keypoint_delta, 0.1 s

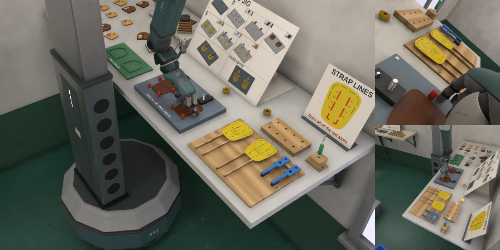R 12 969 1157, 6 100 3, 59 -1 -81, 52, tips 15 1 125, 15 92 125, 6 44 72. Base. Camera 1823, 1 67 74, 100 -2 0

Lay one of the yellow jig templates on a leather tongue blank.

R500500500497500504503500496t500500500i500502500m500500502 B500500500
